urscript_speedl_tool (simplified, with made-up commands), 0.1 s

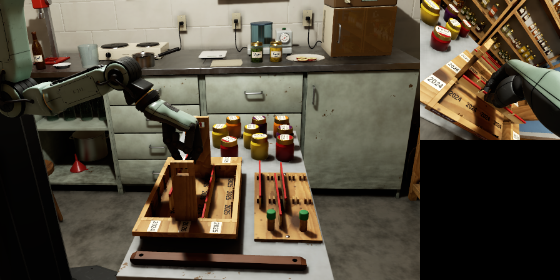R -88 425 898, 3 99 -15, 99 -4 -10, 0, tips 19 48 148, 31 65 149, 8 65 149, -14 52 67. Base. Camera 531, -2 38 92, 100 5 0

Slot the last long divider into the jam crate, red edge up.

speedl(in_tool([0.003, -0.001, 0.021, -0.01, 0.01, -0.09]), a=5)
rq_move(255)
set_thumb([0.000, 0.000, 0.000])
set_index([0.000, 0.000, 0.000])
set_middle([0.000, 0.000, 0.000])
set_ring([0.000, 0.000, 0.000])
set_base([0.000, 0.000, 0.00])
